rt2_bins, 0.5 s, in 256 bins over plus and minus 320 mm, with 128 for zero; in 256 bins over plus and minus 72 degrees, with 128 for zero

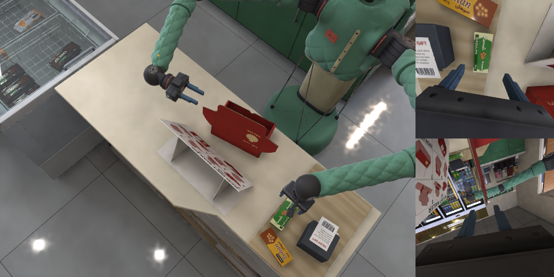R 874 -229 267, -25 97 0, -97 -25 6, 40. L 904 313 145, -1 -1 -100, -5 -100 1, 86. Base. Camera 1446 279 1499, -34 -26 -90, -69 72 5

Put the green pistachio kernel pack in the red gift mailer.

0 128 128 128 128 128 128 163 130 131 123 128 128 132 56 128 128 128
